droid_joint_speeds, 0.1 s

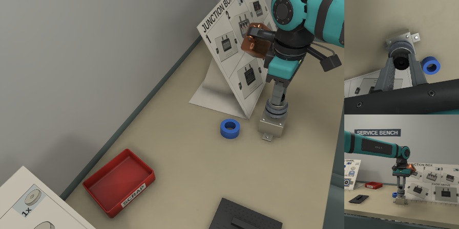R joints 47 -9 105 0 84 -29, 407 -371 119, 0 0 -100, 31 95 0, 25. Camera 470 150 566, 28 -65 -71, -95 -29 -11

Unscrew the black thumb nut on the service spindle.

[0.01, 0.00, 0.00, 0.01, 0.00, -1.99, 1.00]
